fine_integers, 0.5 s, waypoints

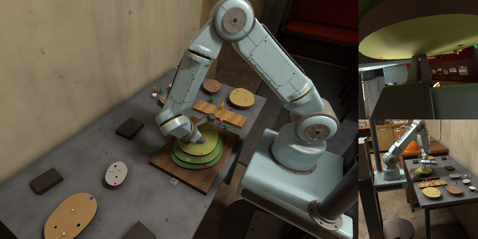R 369 122 870, -35 -60 -72, 85 -52 2, 5. Base. Camera 165 674 1445, 37 -67 -64, -85 -52 5
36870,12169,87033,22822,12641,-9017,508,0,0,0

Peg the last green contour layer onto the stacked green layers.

36872,12129,86380,22815,12655,-9014,34,0,-5,0
